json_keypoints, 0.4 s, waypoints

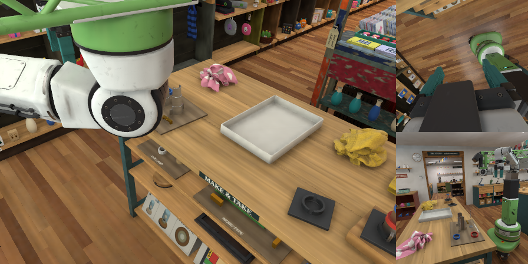R 318 381 425, 0 0 -100, 0 -100 0, 94. Base. Camera 156 -420 757, 48 64 -61, 82 -58 4
{"arm": {"points": [318.3, 381.6, 544.6, 318.3, 438.5, 424.5, 318.4, 324.5, 424.6]}, "base": [0.0, 0.0, 0.000]}

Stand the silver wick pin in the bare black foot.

{"arm": {"points": [318.1, 381.5, 544.9, 318.1, 438.5, 424.9, 318.1, 324.5, 425.0]}, "base": [10.9, 33.3, 0.000]}
